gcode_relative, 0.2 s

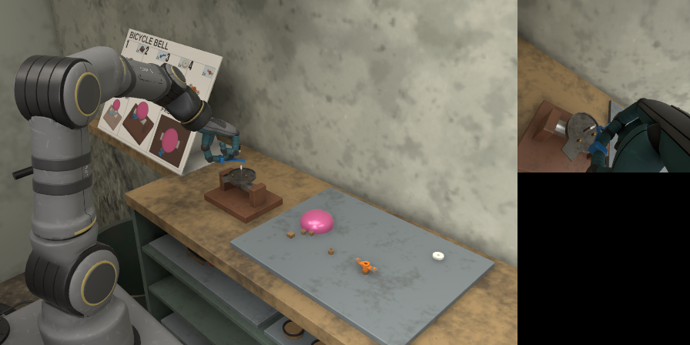R 461 150 115, 0 0 -100, 93 -38 0, 1, tips 14 26 90, 16 43 92, 6 37 56. Base. Camera -153 -652 634, 58 66 -48, 74 -68 -3

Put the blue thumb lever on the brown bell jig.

G91 G1 X1.7 Y6.2 Z-6.5 A0.0 B0.0 C0.0 S0.0
